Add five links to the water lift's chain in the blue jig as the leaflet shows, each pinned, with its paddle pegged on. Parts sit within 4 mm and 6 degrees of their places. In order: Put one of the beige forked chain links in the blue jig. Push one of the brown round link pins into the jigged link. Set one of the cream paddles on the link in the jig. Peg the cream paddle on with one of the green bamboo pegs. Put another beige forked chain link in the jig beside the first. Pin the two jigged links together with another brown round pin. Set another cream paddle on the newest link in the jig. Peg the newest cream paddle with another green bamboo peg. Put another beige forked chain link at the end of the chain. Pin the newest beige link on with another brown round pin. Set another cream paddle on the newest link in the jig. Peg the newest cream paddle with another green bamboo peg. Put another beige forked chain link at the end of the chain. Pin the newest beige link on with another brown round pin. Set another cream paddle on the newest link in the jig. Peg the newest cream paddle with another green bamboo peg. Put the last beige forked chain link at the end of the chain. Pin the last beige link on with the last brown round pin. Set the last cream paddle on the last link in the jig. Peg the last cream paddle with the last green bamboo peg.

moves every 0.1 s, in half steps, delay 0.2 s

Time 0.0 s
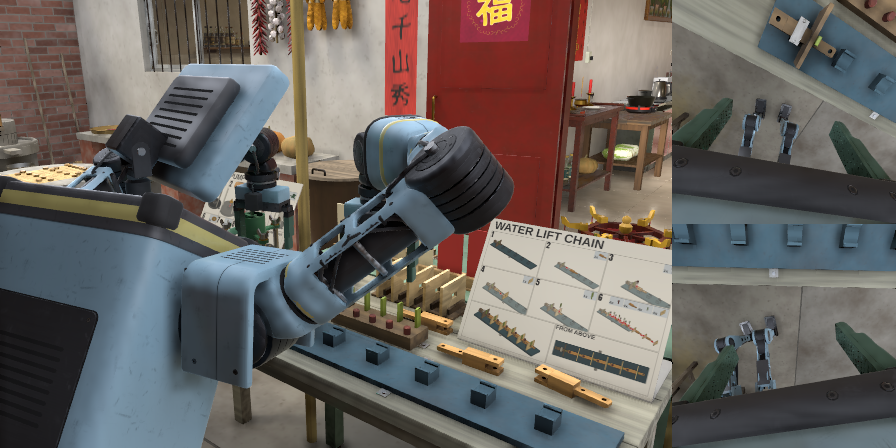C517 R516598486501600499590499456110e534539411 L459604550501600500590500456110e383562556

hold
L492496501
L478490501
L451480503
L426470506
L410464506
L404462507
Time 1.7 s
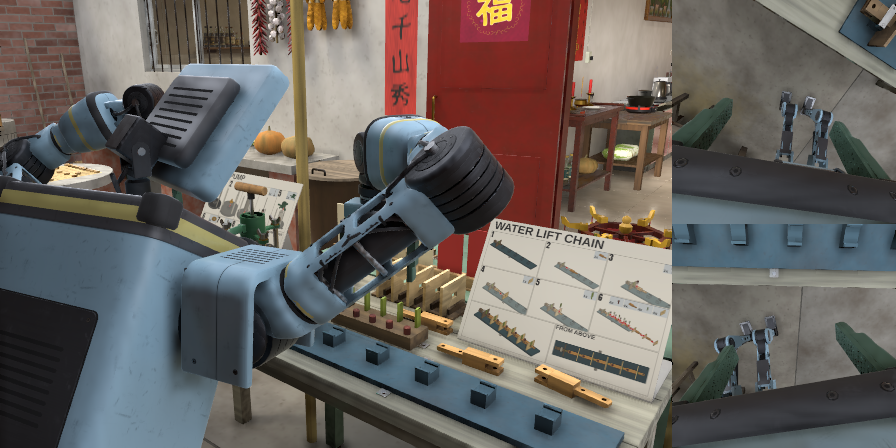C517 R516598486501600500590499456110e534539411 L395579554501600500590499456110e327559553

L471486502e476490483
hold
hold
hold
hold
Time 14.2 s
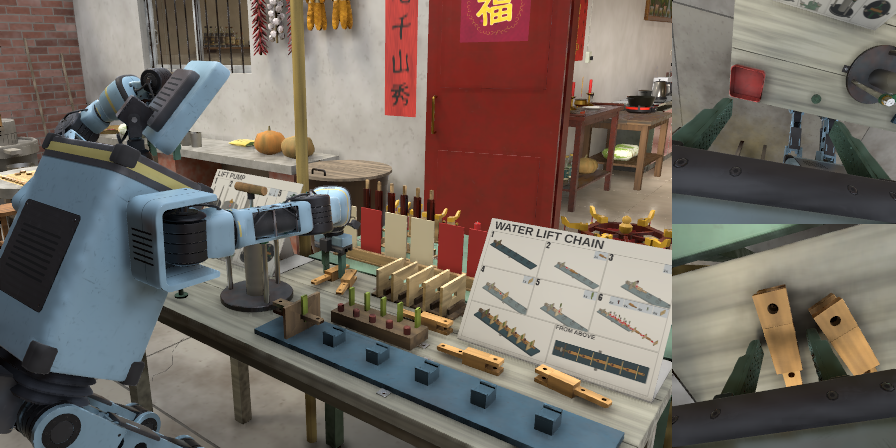C517 R496666657500600500576500435049e484596582 L373576670501600500577499436110e307557681

R500500500500502500470
hold
hold
R500482500500498500500
R501462496e507470495
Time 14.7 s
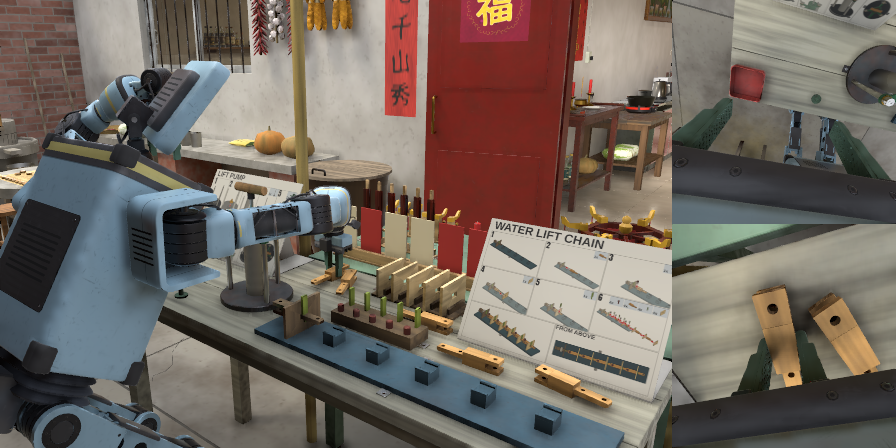C517 R496666657500600500575500434027e484596582 L373576670501600500577499436110e307557681

R502434482500492500500
R503418464500484500500
R509422439498472500500
R511440419498462502500
R512460411500460502500
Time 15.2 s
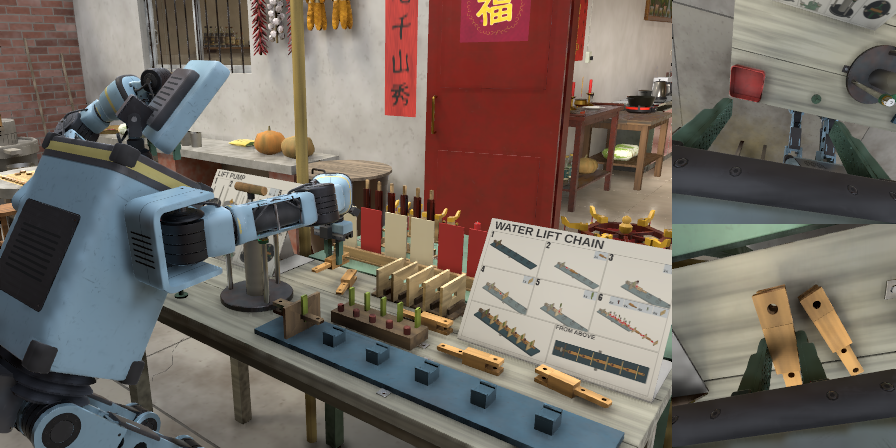C517 R496651651501600501581500442027e491585573 L373576670501600500577499436110e307557681

R513474407500458502500e543480409
R511484407498456502500e535482412
R511492407498456500500
R513498407498458500500
R513500407498458502500
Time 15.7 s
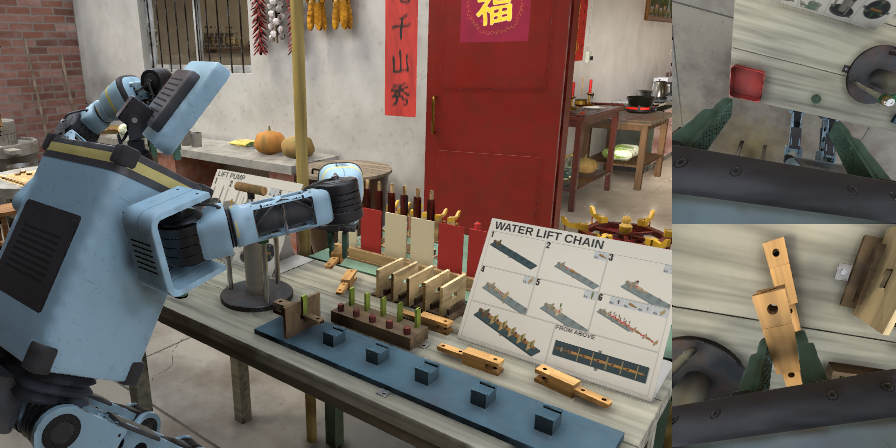C517 R500642627500600500597500478027e502581547 L373576670501600500577499436110e307558681

R511502407498458502500
R513502407500458500500
R513500409500458500500
R511500409498458502500e494504410
R511500409498458502500e490506414
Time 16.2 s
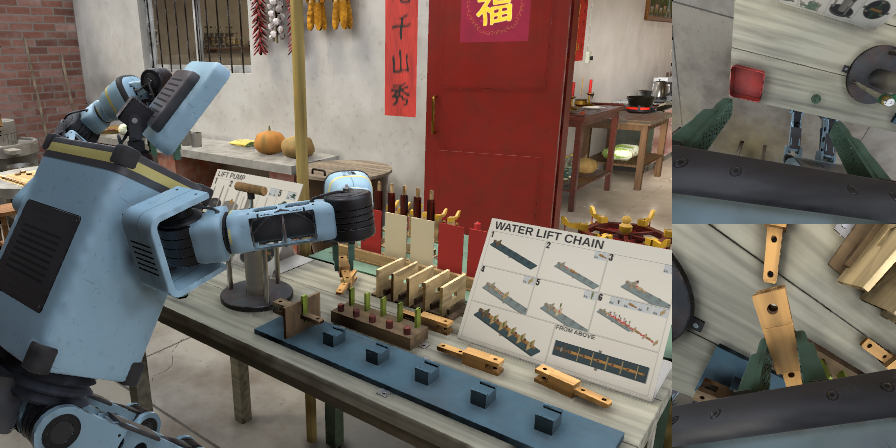C517 R503642601501600501598499518027e505583521 L373576670501600500577499436110e307558681

R513502409500458500500e484512411
R513504409500458500500e478516410
R513504409500458500500e473516416
R512508411498458500500e469516417
R510510417498460500500
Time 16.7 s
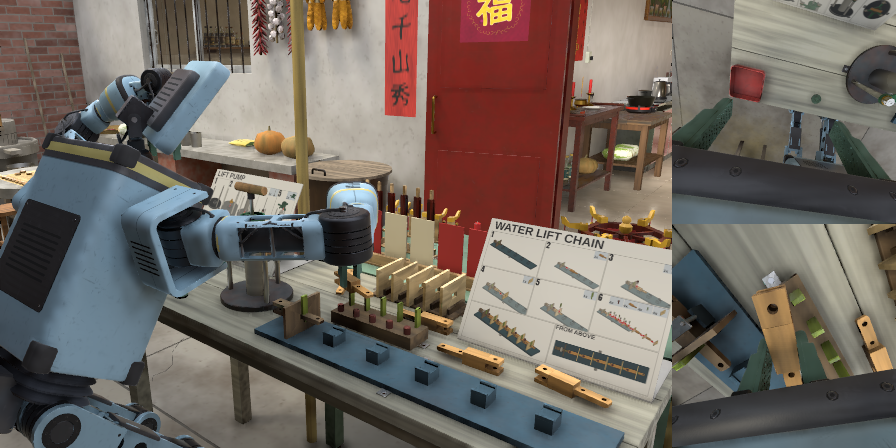C517 R506642578500600501585500552027e502585501 L373576670501600500577499436110e307557681

R507514436500470500500
R505516462500482500500
R502512484
R501504496
hold
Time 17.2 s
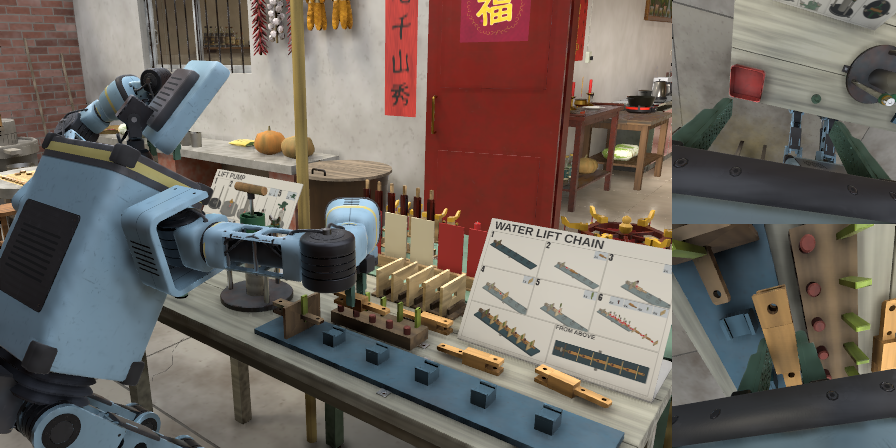C517 R509646558500600500565500576027e494590483 L373576670501600500577499436110e307557681

hold
R495502489
R485506476
R472514456
R464522440
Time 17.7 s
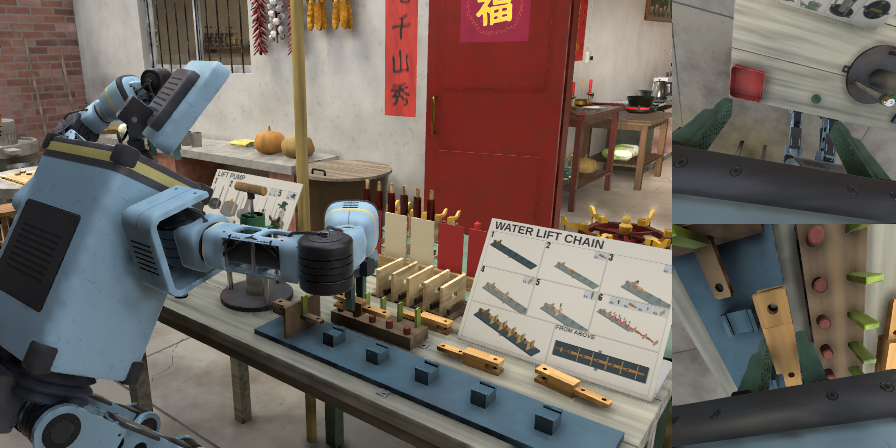C517 R507647556501600500565500576027e493590480 L373576670501600500577499436110e307557681

R471530449
R482534469500500502500
R490530486
R492520501
R491510507
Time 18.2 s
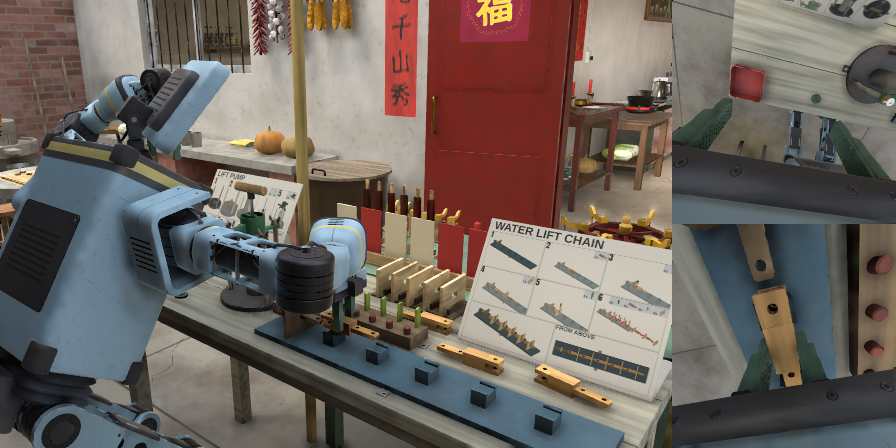C517 R501654545500600500565500576027e485593470 L373576670501600500577499436110e307557681

R486504512
R484500516
R481500518
R482500516
R484500514
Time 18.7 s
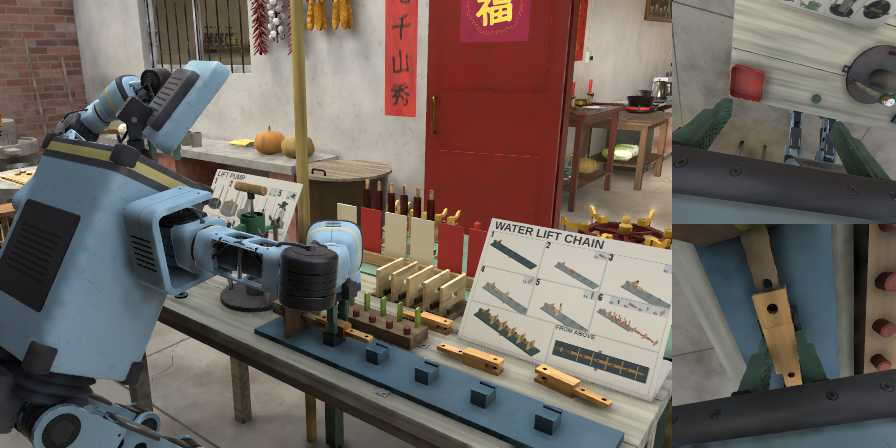C517 R497656548500600500565500576027e487593473 L373576670501600500577499436110e307557681

R491500509
hold
hold
hold
R500500500500500500513
hold
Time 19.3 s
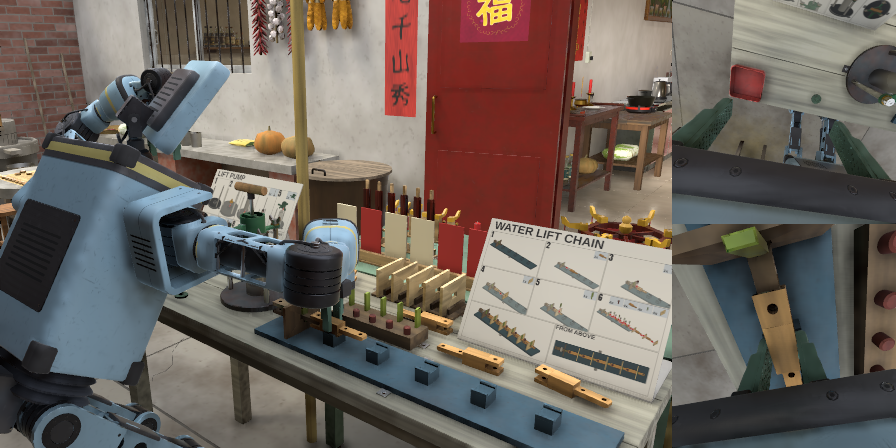C517 R495656550500600500565500576027e488592474 L373576670501600500577499436110e307557681

hold
hold
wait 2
R500486500
R500468500
R501444504500502500500
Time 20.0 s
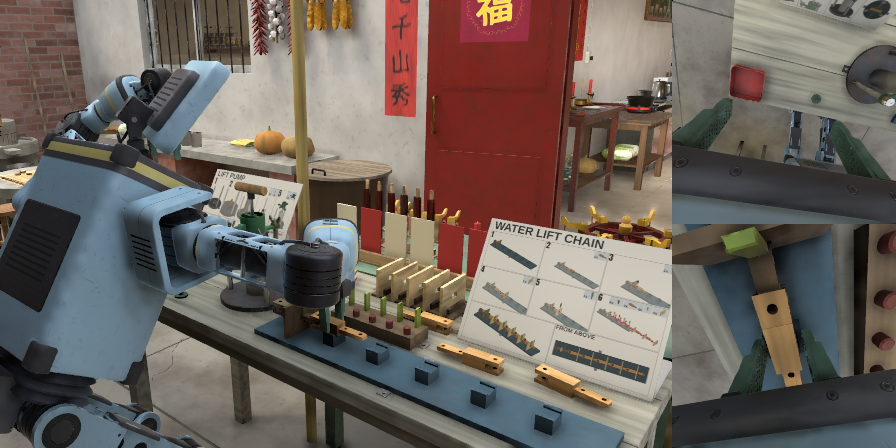C517 R495655550500600500565500576040e488592474 L373576670501600500577499436110e307557681

R500428512500508500500
R504444533500522500500
R509472552500536500500
R512490560498542500500
R512498562498542500497e536480562 Le500502500
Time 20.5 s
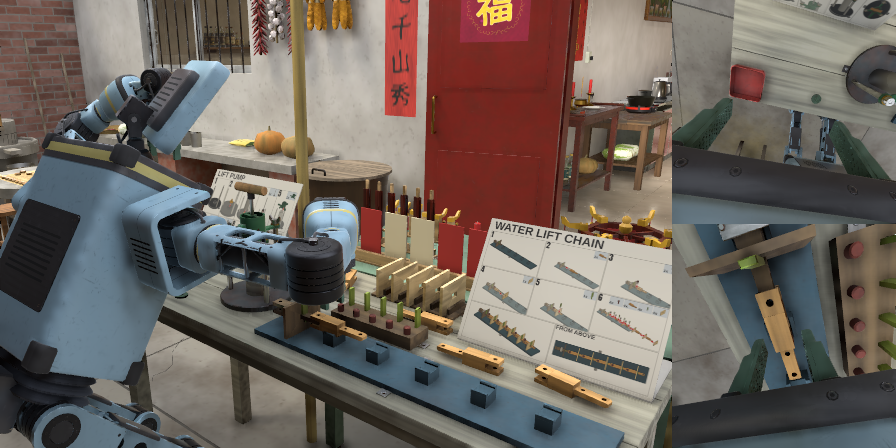C517 R495642554500600500571500570040e490591477 L373575670501600500577499436110e307557681

R510500562500542500500
R510498562502542500500
R510500562500542500500
R512504560500542498500
R509526550500536498500
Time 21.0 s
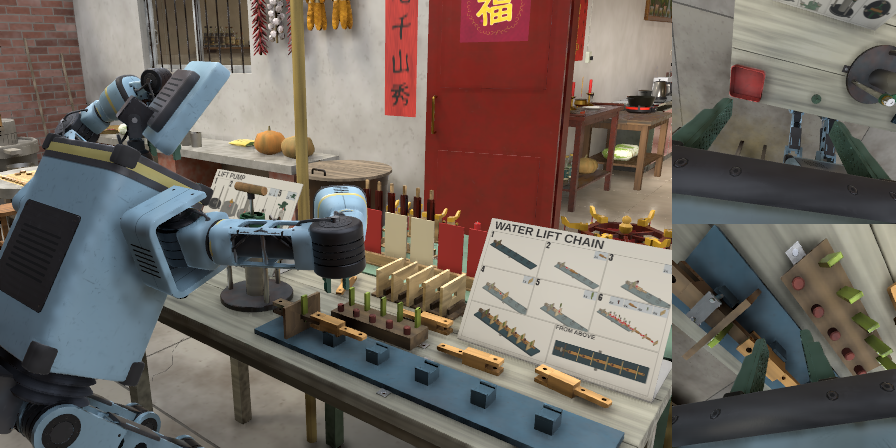C517 R498640572500600500595500533037e501585498 L373576670501600500577499436110e307557681

R507546537502526500500
R503546521502514500500
R501534508
R500518502
hold
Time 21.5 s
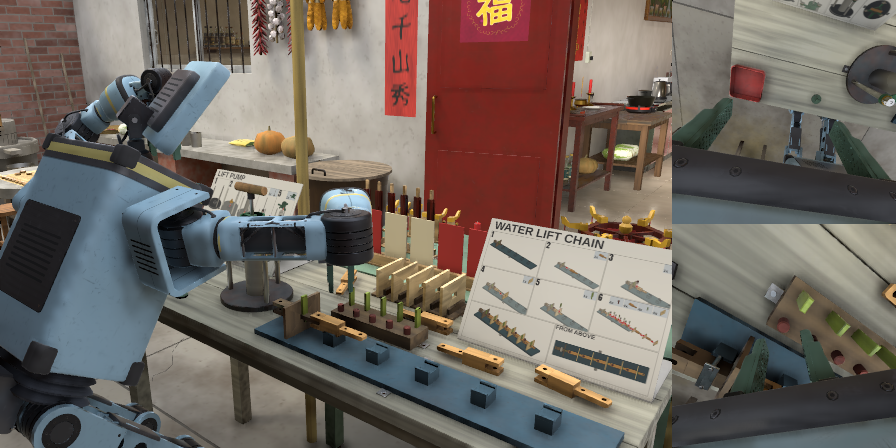C517 R500649583500600500600500508037e504587507 L373576670501600500577499436110e307557681

hold
hold
R500508498
R500520498
R500532500
R500538500e501502504
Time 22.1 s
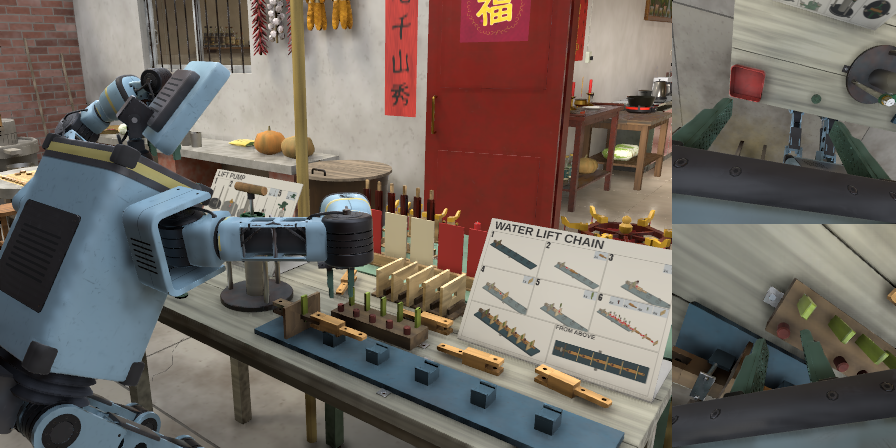C517 R500652583500600500600500508037e504588507 L373576670501600500577499436110e307558681

R500532500e501502506
R500520502
R498512500
hold
hold
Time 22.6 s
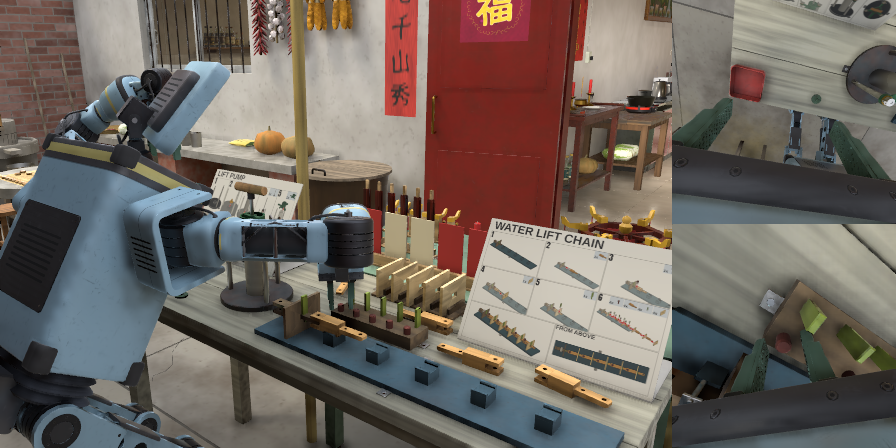C517 R500660583500600500600500508037e504589508 L373576670501600500577499436110e307558681

R500500500500500500463
hold
hold
hold
hold
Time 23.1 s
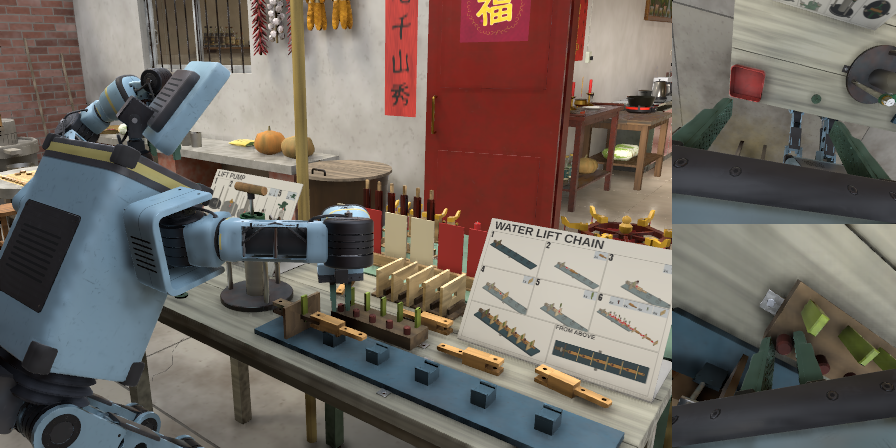C517 R500660583500600500600500508015e504589508 L373576670501600500577499436110e307558681

hold
R500484500
R500464500
R500436498500502500500
R497416494500506500500
R489424480500518500500
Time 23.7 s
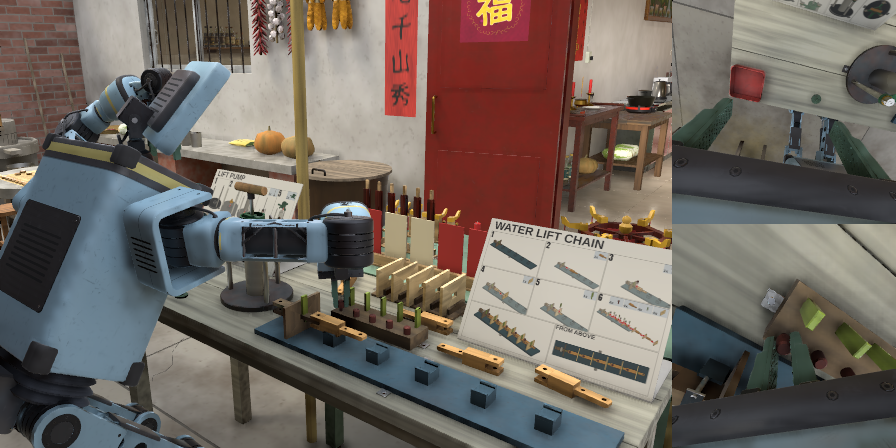C517 R500656583500600500600500508015e504588507 L373576670501600500577499436110e307558681

R479448465498532502500
R474474452498542502500
R471492446500546500500
R470500443500548500500
R470500443500550502500
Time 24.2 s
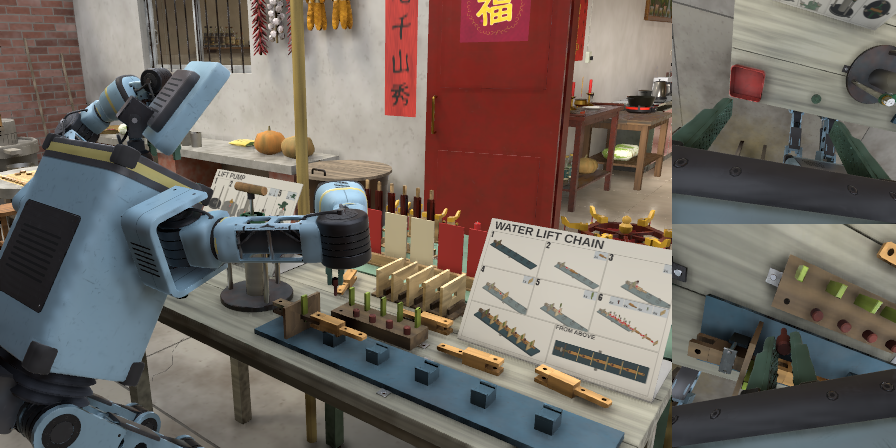C517 R495639574500600500598500481015e500586496 L373576670501600500577499436110e307558681

R471500446500548502500
R473500450500544500500
R479502463500534500500
R487502476498522502500
R493500489498510502500
